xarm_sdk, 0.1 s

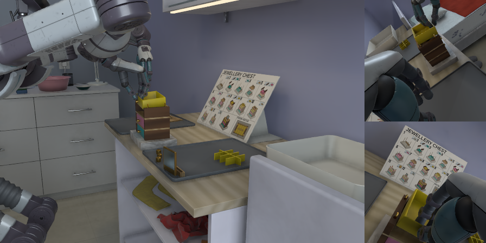R 548 77 193, 21 11 -97, 96 18 23, 0, tips 22 49 153, 34 67 154, 9 68 154. L 589 429 221, 0 0 -100, -23 97 0, 23, tips 22 -36 153, 34 -80 155, 9 -80 154. Base. Camera 529 -1208 388, 15 96 -23, 99 -15 0
right.set_servo_cartesian([547.8, 76.8, 192.7, 166.6, -3.9, 101.6])
right.set_gripper_position(0)
right.move_thumb(21.8, 49.1, 152.6)
right.move_index(34.2, 67.4, 154.5)
right.move_middle(9.3, 68.0, 154.3)
left.set_servo_cartesian([588.6, 429.1, 220.7, -179.9, 0.0, -166.5])
left.set_gripper_position(165)
left.move_thumb(21.6, -36.2, 153.2)
left.move_index(33.7, -79.8, 154.8)
left.move_middle(8.7, -79.8, 154.3)
base.move(0.0, 0.0, 0.0)

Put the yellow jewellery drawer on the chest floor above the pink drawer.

right.set_servo_cartesian([548.6, 77.9, 188.5, 168.4, -1.9, 101.5])
right.move_thumb(24.2, 70.5, 143.9)
right.move_index(31.5, 56.2, 150.0)
right.move_middle(8.0, 57.1, 149.0)
left.set_servo_cartesian([588.6, 429.3, 220.6, -179.9, 0.0, -166.5])
left.set_gripper_position(166)
left.move_thumb(21.5, -36.4, 153.2)
left.move_index(33.6, -79.1, 154.8)
left.move_middle(8.6, -79.0, 154.3)
base.move(0.1, -0.1, 0.0)
